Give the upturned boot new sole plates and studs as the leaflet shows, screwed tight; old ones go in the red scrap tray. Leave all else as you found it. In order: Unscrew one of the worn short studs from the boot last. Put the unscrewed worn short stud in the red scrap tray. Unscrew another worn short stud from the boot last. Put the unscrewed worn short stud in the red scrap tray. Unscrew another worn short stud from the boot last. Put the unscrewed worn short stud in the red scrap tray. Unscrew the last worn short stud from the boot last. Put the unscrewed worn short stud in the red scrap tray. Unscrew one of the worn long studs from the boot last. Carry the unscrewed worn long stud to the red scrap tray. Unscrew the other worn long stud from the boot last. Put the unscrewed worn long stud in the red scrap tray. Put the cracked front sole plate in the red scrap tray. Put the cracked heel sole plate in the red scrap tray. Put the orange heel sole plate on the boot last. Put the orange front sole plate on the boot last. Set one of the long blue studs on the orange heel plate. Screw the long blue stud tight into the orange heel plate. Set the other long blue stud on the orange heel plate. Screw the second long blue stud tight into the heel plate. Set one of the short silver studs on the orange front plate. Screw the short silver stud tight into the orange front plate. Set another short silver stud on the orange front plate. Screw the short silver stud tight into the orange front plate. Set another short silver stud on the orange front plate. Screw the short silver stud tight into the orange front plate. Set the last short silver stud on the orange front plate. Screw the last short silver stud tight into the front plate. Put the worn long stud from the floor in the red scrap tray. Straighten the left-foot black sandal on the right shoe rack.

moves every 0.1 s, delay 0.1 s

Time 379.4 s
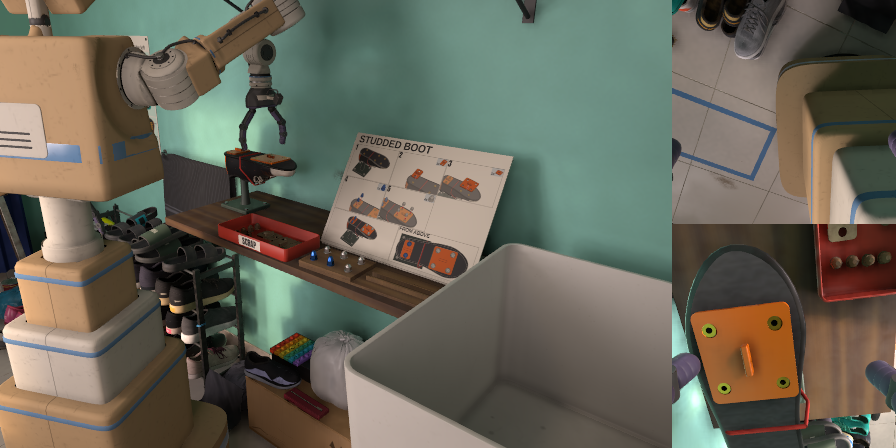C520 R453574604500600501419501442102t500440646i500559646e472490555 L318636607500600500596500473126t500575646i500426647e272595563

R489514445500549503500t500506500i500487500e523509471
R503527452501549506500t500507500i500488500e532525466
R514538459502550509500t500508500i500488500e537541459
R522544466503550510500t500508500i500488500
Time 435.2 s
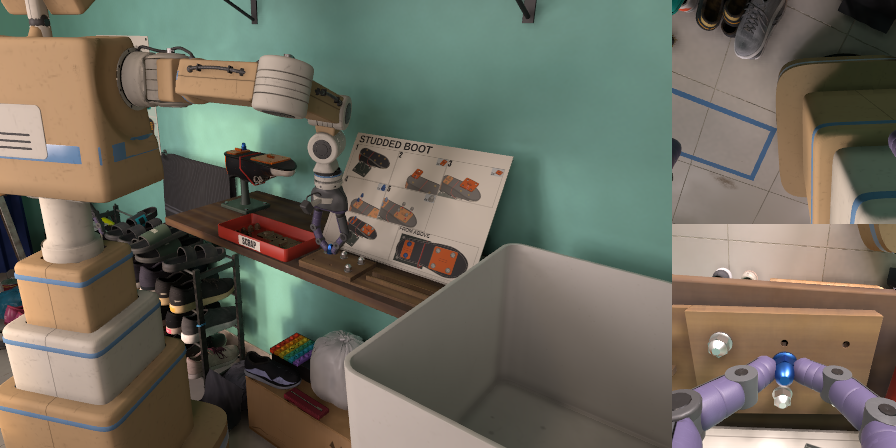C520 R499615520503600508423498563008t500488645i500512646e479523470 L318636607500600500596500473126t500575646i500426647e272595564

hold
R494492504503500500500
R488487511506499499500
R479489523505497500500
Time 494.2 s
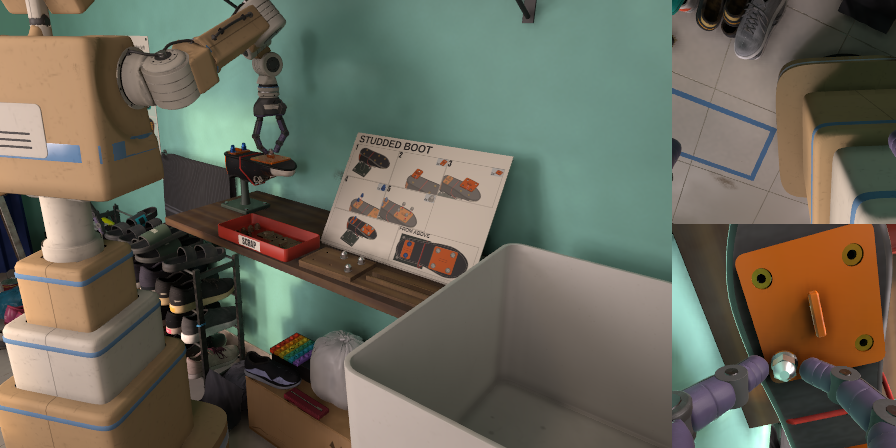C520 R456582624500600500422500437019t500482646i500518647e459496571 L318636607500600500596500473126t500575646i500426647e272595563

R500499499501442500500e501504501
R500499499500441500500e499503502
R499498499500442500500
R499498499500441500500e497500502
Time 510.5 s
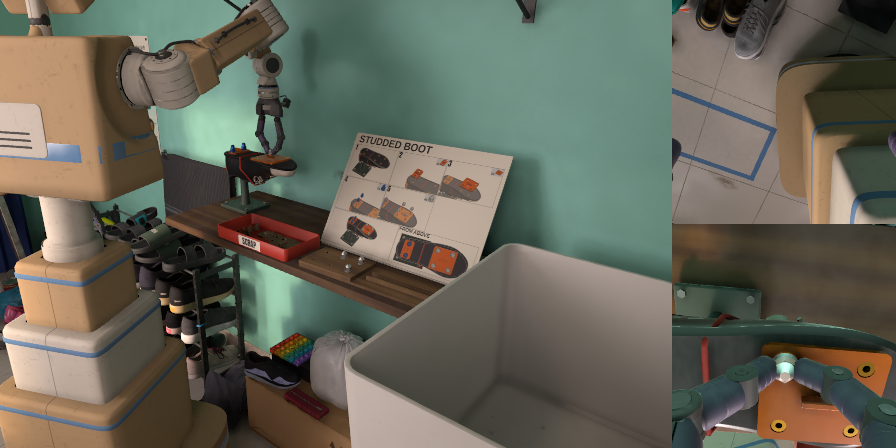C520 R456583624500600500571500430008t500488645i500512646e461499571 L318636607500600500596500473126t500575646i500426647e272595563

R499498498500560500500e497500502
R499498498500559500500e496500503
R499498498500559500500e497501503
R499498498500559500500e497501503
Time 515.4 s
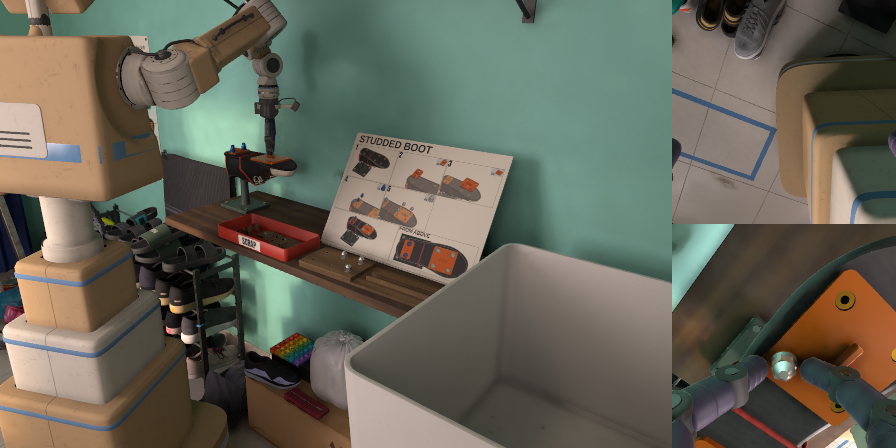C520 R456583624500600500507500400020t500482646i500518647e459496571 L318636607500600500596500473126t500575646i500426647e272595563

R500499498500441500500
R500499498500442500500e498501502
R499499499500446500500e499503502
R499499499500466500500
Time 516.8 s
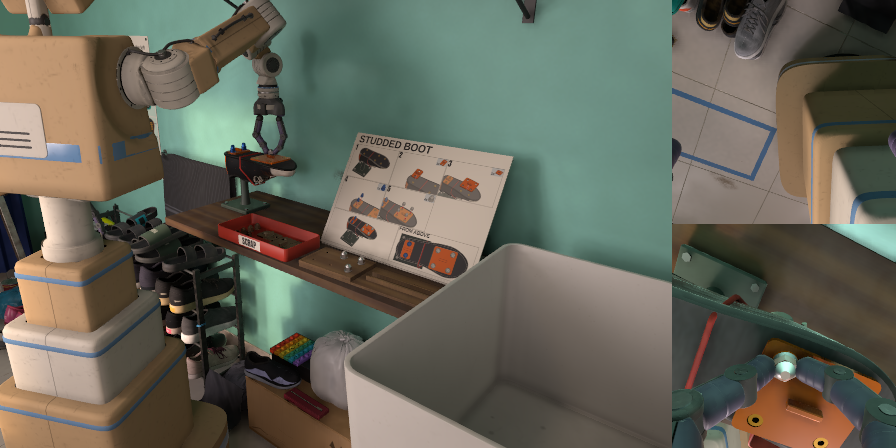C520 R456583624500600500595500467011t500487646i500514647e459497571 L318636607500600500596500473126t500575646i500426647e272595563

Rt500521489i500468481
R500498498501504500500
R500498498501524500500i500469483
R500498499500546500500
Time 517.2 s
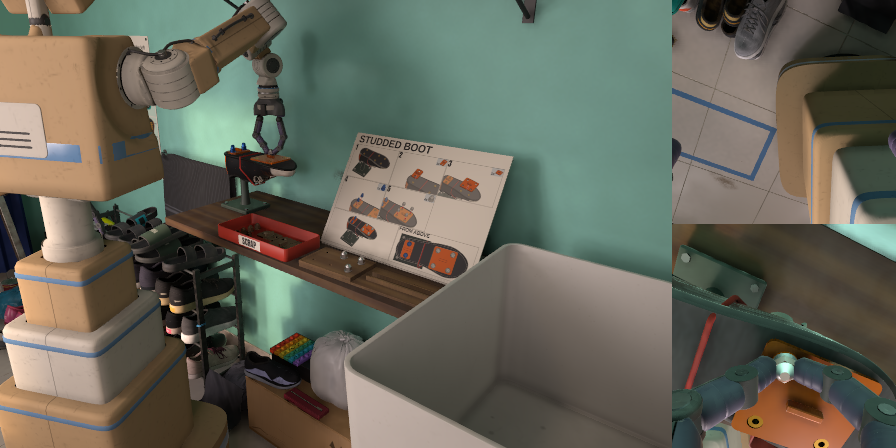C520 R456583624500600500594500465008t500488645i500512646e460497571 L318636607500600500596500473126t500575646i500426647e272595563

R500498499500557500500
R499498498500560500500e500507503
R499498498500559500500e498501502
R499498498500559500500
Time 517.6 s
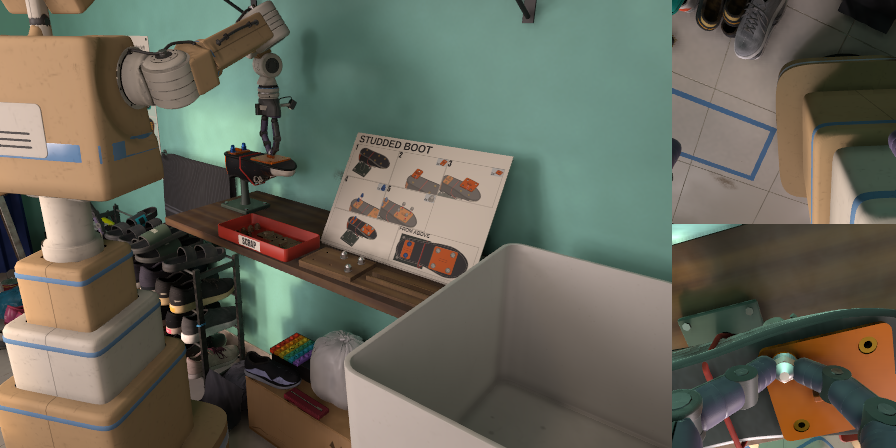C520 R456583624500600500544500410007t500488645i500512646e461500571 L318636607500600500596500473126t500575646i500426647e272595563

R499498498500559500500e497500502
R499498498500560500500e496499502
R499498498500559500500e497500502
R499498498500560500500
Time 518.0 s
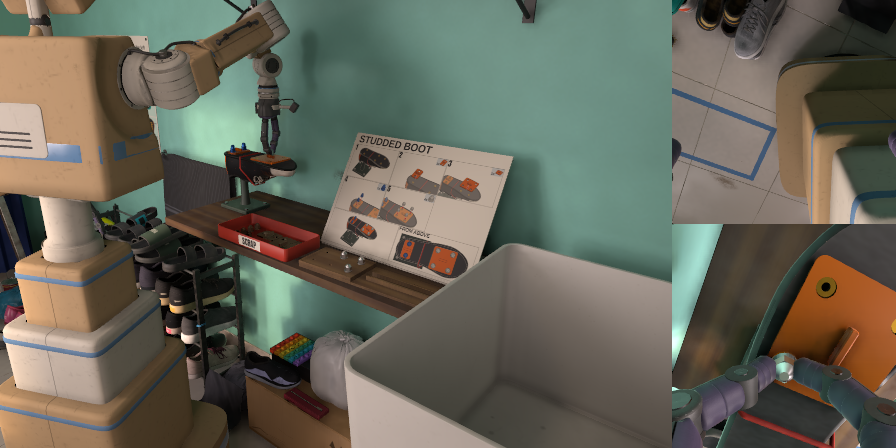C520 R456583624500600500460500408007t500488645i500512646e461500571 L318636607500600500596500473126t500575646i500426647e272595563

R499498498500560500500e497501503
R499498498500559500500
R499498499500560500500e497500502
R499498499500560500500e496499502
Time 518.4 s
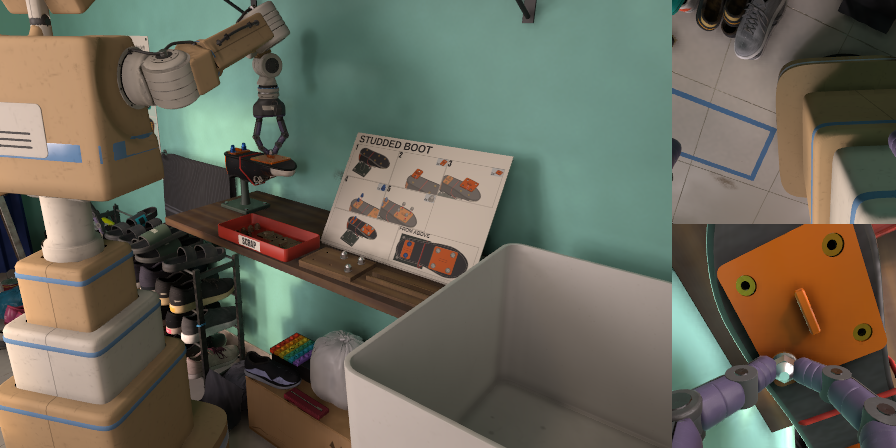C520 R456583624500600500404500472007t500488645i500512646e461500571 L318636607500600500596500473126t500575646i500426647e272595563

R499498499500559500500e496499502
R499498498500559500500
R499498498500559500500e498501502
R499498499500560500500e497498501
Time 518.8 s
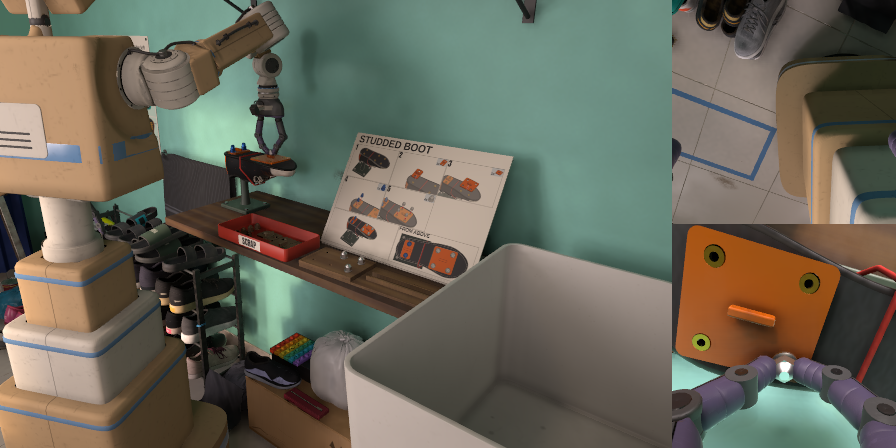C520 R456583624500600500417500556007t500488645i500512646e461500572 L318636607500600500596500473126t500575646i500426647e272595563

R499498499500560500500e497500502
R499498499500554500500e498501501
R499498499500536500500
R499498499500514500500
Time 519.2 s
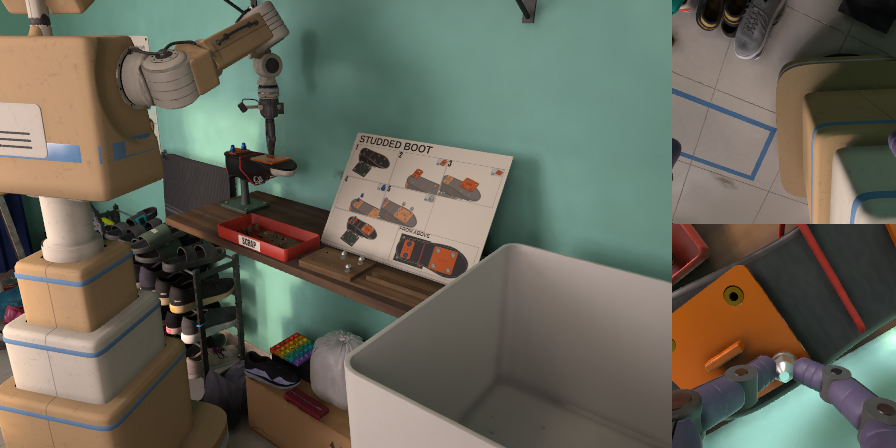C520 R456583624500600500479500598008t500488645i500512646e461500572 L318636607500600500596500473126t500575646i500426647e272595563

hold
hold
Rt500511495i500483493
Rt500499500i500499500
Rt500498500i500502500
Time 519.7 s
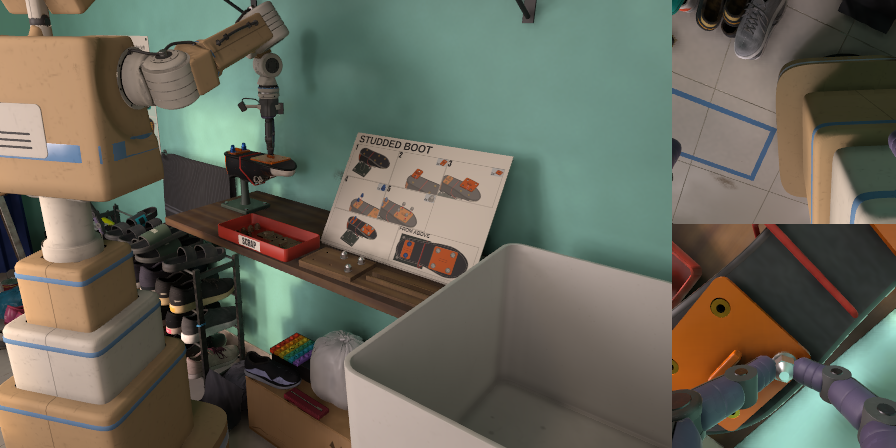C520 R456583624500600500499500600008t500487646i500512646e461500572 L318636607500600500596500473126t500575646i500426647e272595563

Rt500497500i500504500
Rt500498500
R500499498
Ri500502500
Rt500499500
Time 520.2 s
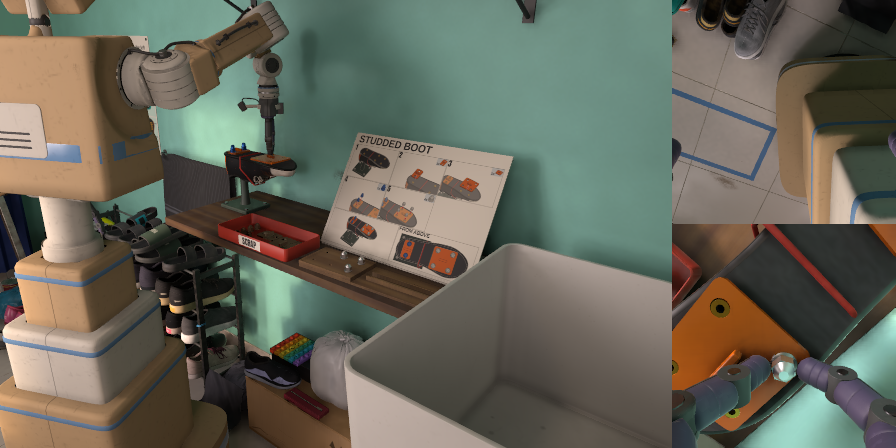C520 R456583624500600500500500600016t500483646i500516646e461500572 L318636607500600500596500473126t500575646i500426647e272595563

hold
R499498499
R499492499500499500500
R499482498500497500500
R495477489501493500500t500499500e501481491
R487479473501486500500e511475479
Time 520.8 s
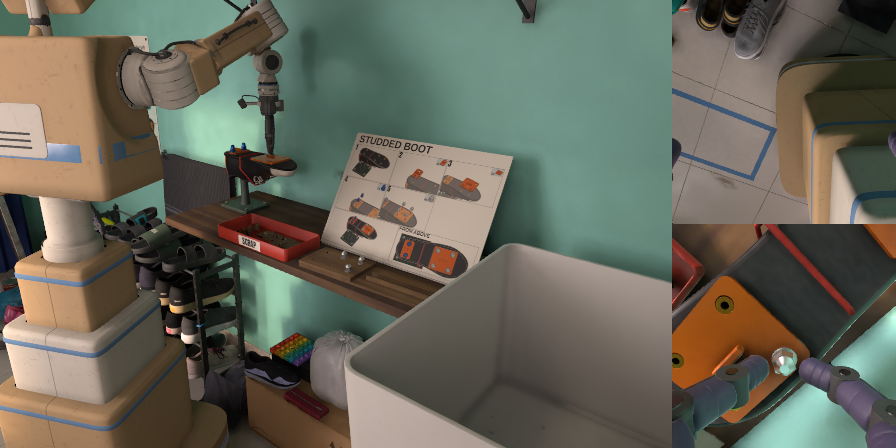C520 R456581624500600499499501600018t500482646i500517646e460498571 L318636607500600500596500473126t500575646i500426647e272595563

R480486457500480500500i500501500e519479472
R475493448499477500500
R475500444499476500500
R478505443499476500500
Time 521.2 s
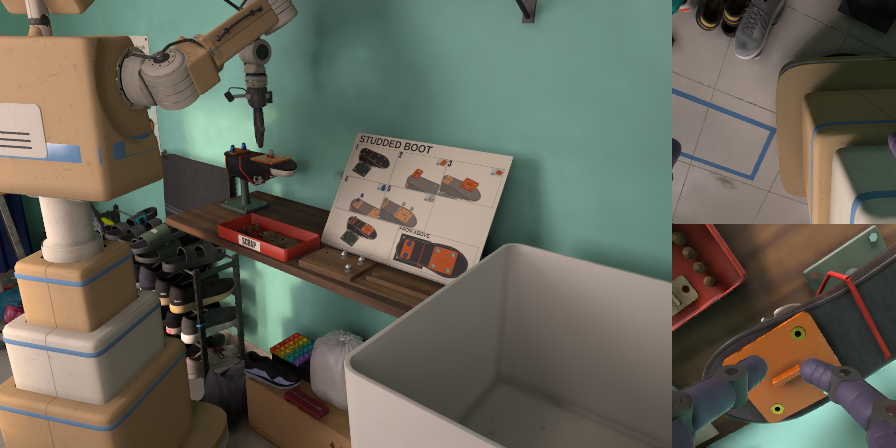C520 R450574612500600501476499597020t500482646i500518646e468490560 L318636607500600500596500473126t500575646i500426647e272595563

R489514445499476501500
R504526450499476501500e526514475
R518536457501476503500e532527469
R526540465505476506500e539541456
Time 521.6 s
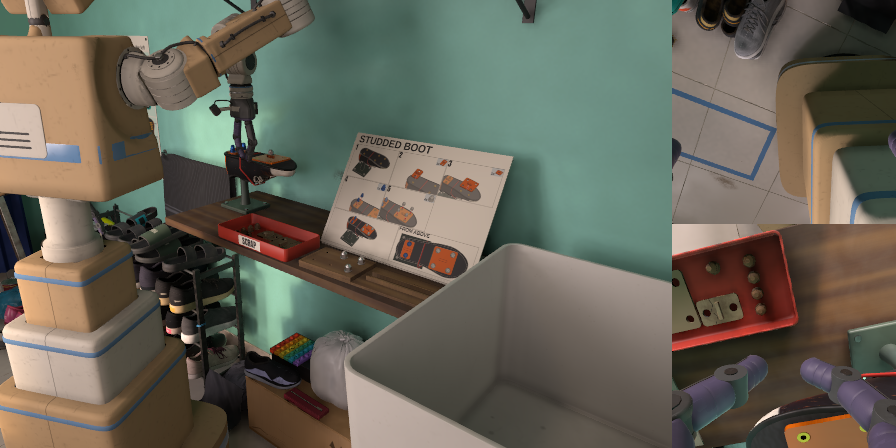C520 R444579589501600501444499583020t500481646i500518646e478492548 L318636607500600500596500473126t500575646i500426647e272595563

R531542468508476507500
R532542469511476506500
R534539467511476502500e517554429
R536533466508477497500e506544436
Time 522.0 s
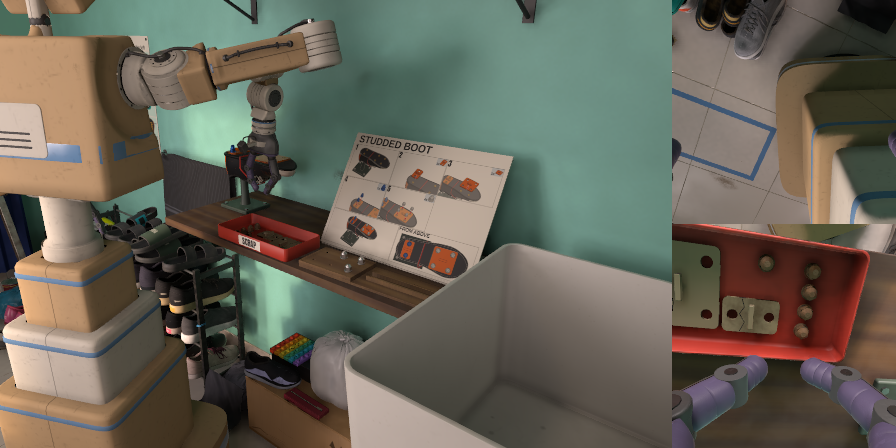C520 R455597574491599509419487557020t500481646i500518646e493512524 L318636607500600500596500473126t500575646i500426647e272595563

R540525464505477493500e497531443
R543515463502477490500e493522451
R545508462501477488500e489513455 Le501500500
R547503460501476488500e486506455
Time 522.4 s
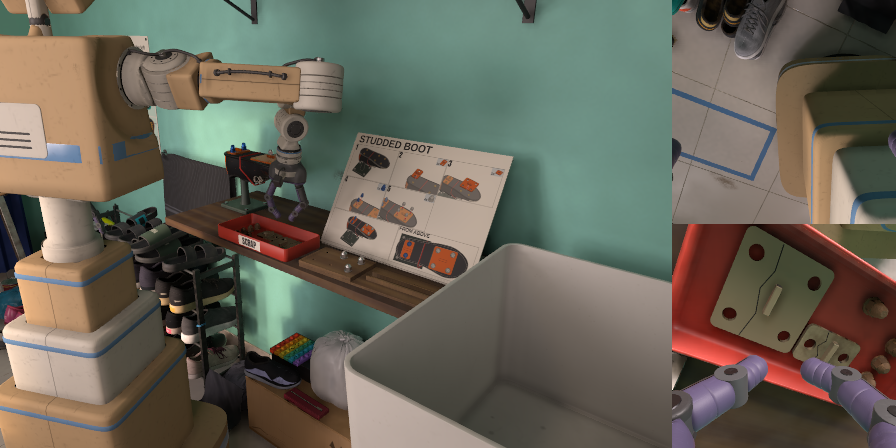C520 R471610560490598516404486526020t500481646i500518646e493527498 L318636607500600500596500473126t500575646i500426647e272595563

R547499460501477489500e485496459
R546497463500477490500e486492468
R544498465499478491500
R538499471498482493500
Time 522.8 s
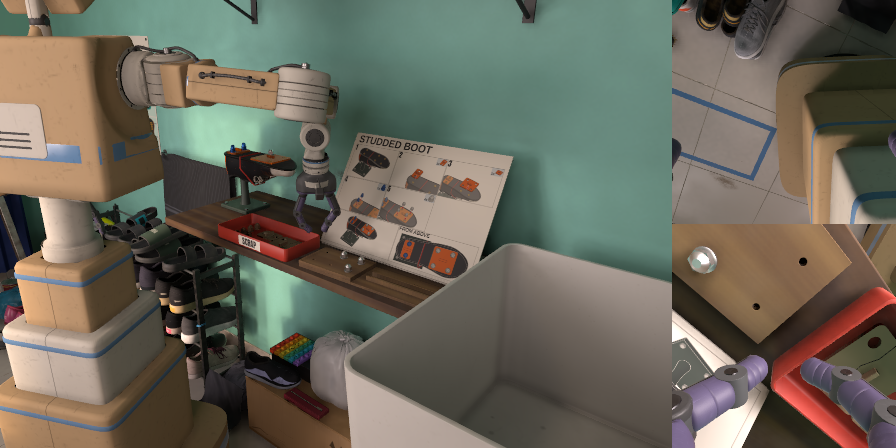C520 R491612543499599515400501491020t500481646i500518646e486527480 L318636607500600500596500473126t500575646i500426647e272595563

R528503478497487496500
R517508486494494499500
R508508494495498500500
R503503498497500499500
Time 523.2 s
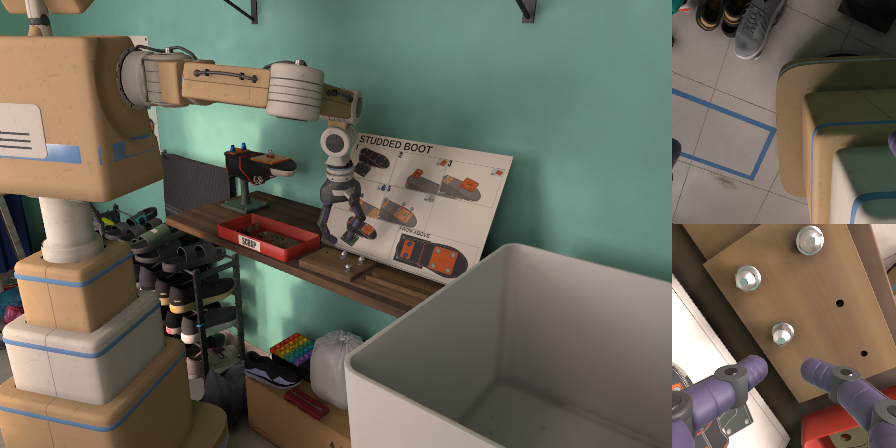C520 R506613531503599512405507468020t500481646i500518646e484526477 L318636607500600500596500473126t500575646i500426647e272595563

hold
hold
hold
R499499500
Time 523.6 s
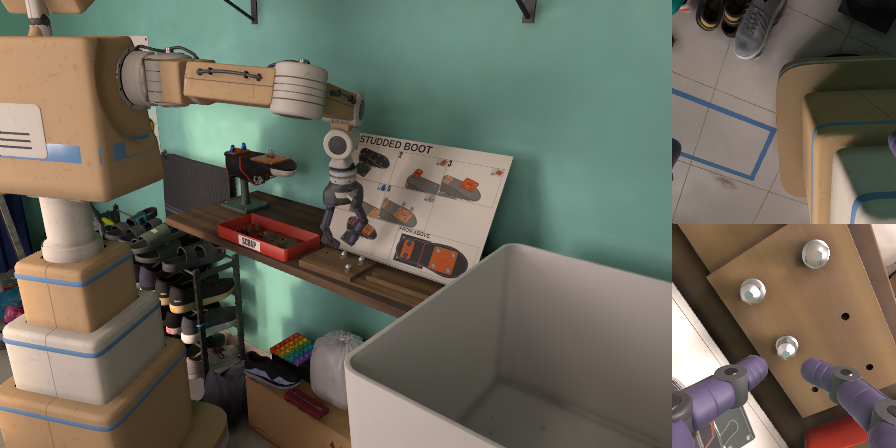C520 R507615530503600508406506468020t500481646i500518646e485526479 L318636607500600500596500473126t500575646i500426647e272595563

R499500500
R499507501496498502500
R499514502493497503500
R499516502494497502500
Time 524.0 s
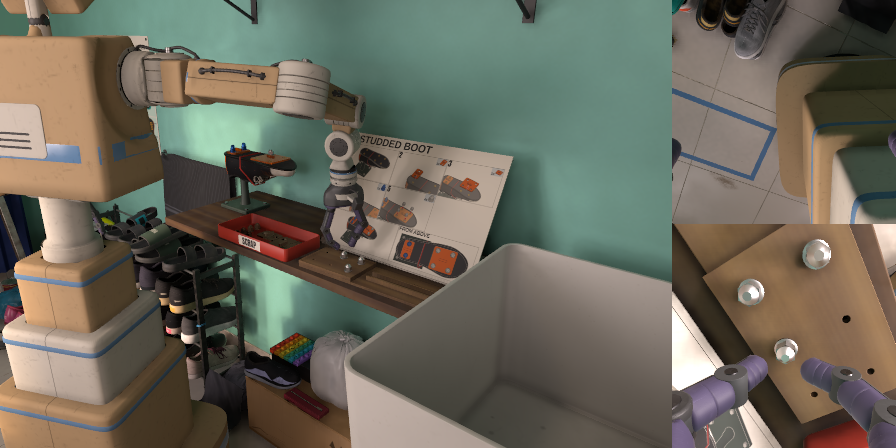C520 R507618530501600505406503466020t500481646i500518646e486526481 L318636607500600500596500473126t500575646i500426647e272595563

R498513500
R498507499499500500500
hold
R499499499
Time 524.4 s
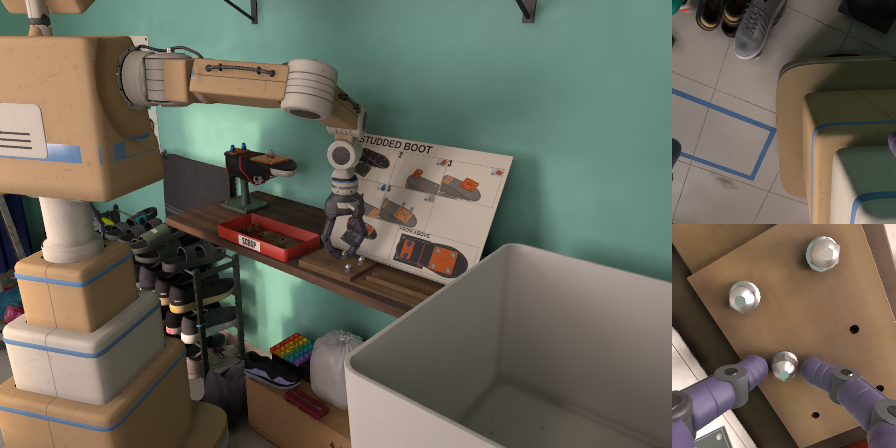C520 R507623530500600500407500464020t500482646i500518646e489526487 L318636607500600500596500473126t500575646i500426647e272595563

hold
Rt500505500i500495500
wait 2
Rt500505500i500495500
Rt500505500i500495500
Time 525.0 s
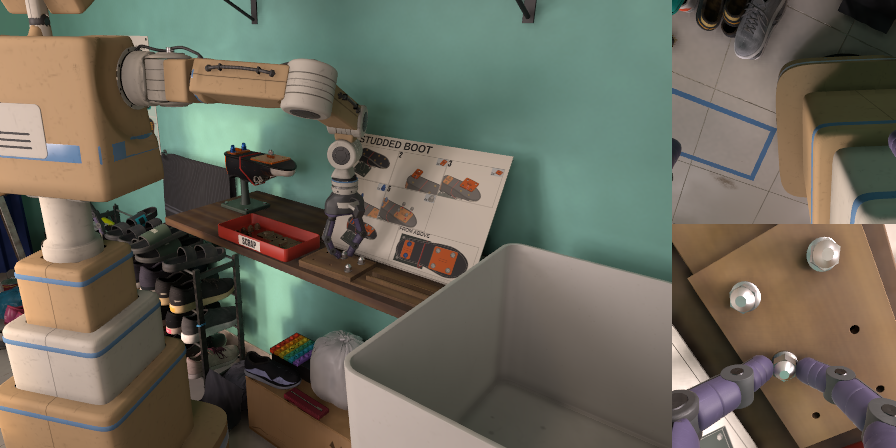C520 R507623530500600500407500464011t500486646i500514647e489526488 L318636607500600500596500473126t500575646i500426647e272595563

Rt500504499i500494498
Rt500511495i500483492
Rt500518490i500472485
R498498499t500520489i500471483
R498493499t500521489i500470483
R499487499501500499500t500520490
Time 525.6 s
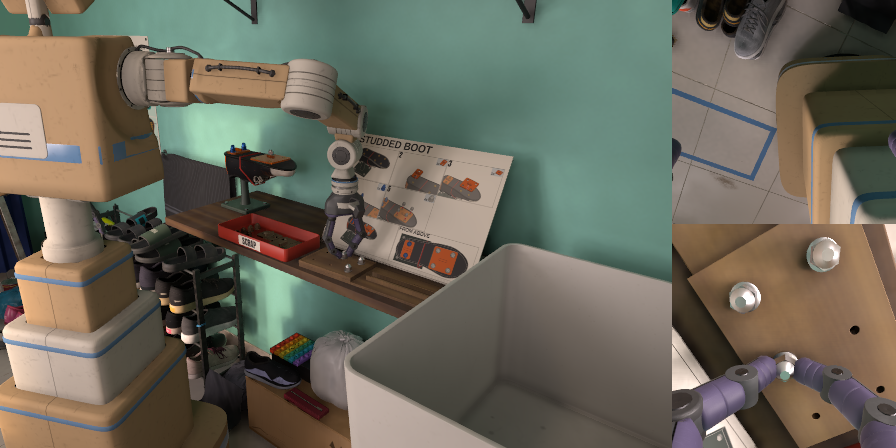C520 R507623530500600500407500464008t500488645i500512646e489526487 L318636607500600500596500473126t500575646i500426647e272595563

R499482499505500498500
R499480499508500497500e489502476
R499486498
R499494499
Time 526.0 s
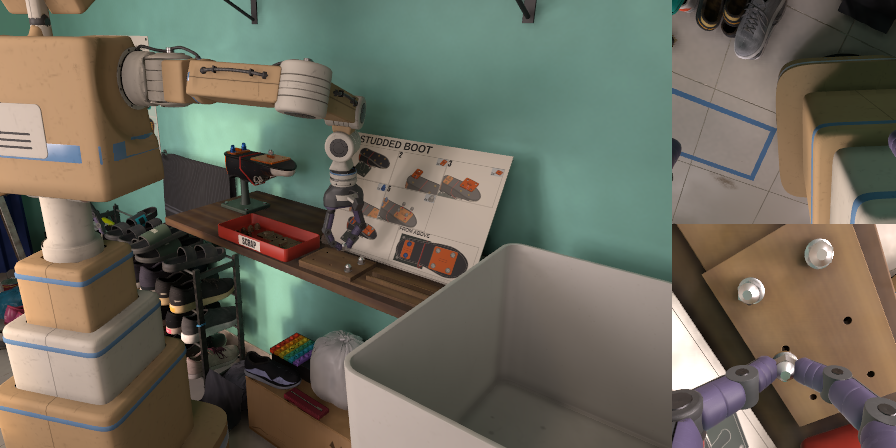C520 R507616530503600506407505464007t500488645i500512646e486526481 L318636607500600500596500473126t500575646i500426647e272595563

R499498500
R499498500501500500500
hold
hold
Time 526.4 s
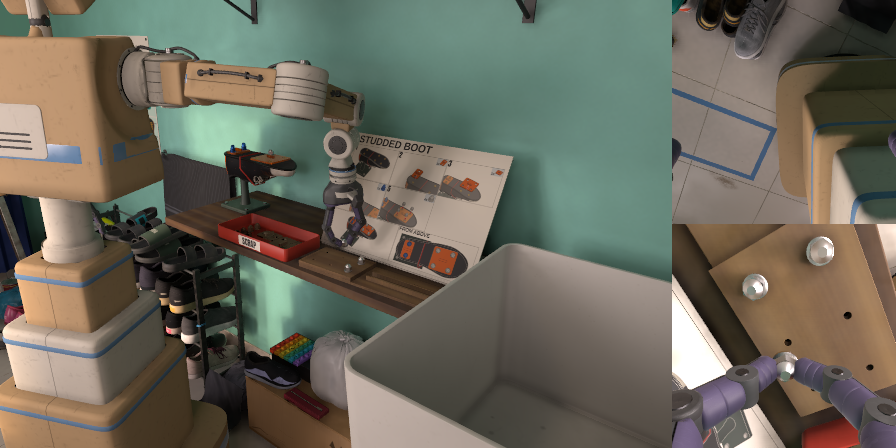C520 R507615530503600508407506465007t500488645i500512646e485526479 L318636607500600500596500473126t500575646i500426647e272595563

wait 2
R499499500
R498499500
R498498500
hold
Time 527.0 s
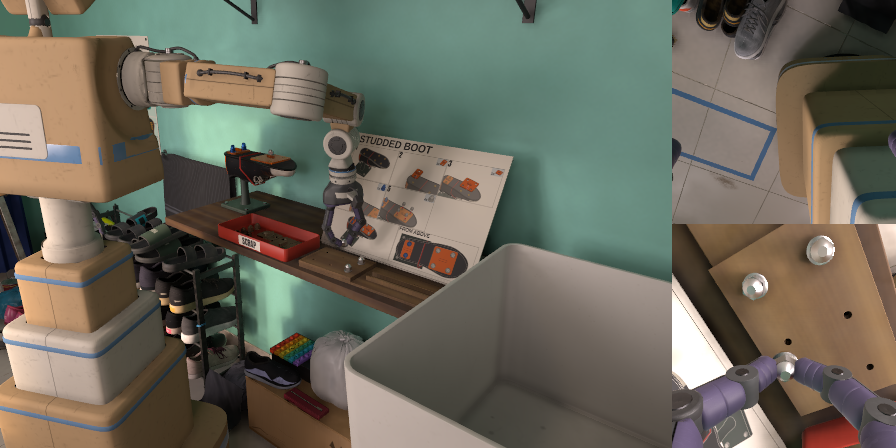C520 R507615530503600509407506465007t500488645i500512646e485526479 L318636607500600500596500473126t500575646i500426647e272595563

hold
hold
R493492504503500500500
R485486510506500499500
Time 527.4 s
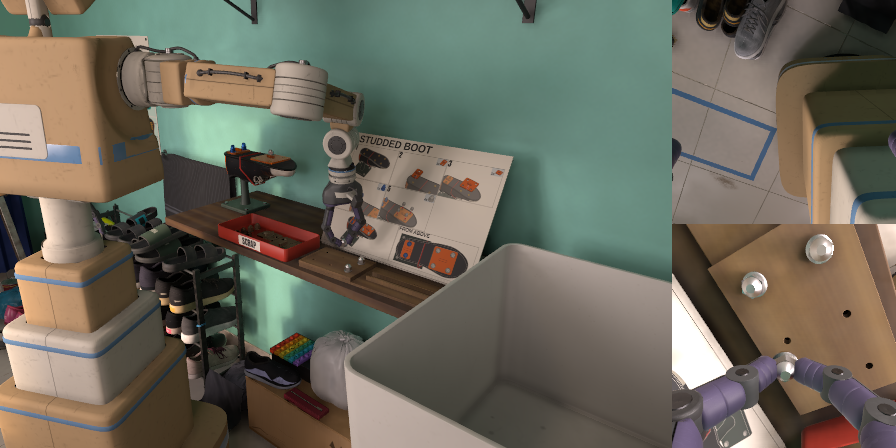C520 R507615531503600509407506465007t500488645i500512646e485526479 L318636607500600500596500473126t500575646i500426647e272595563

R472488520505500500500
R462494529503499502500
R456498536501499505500
R452498538500500506500
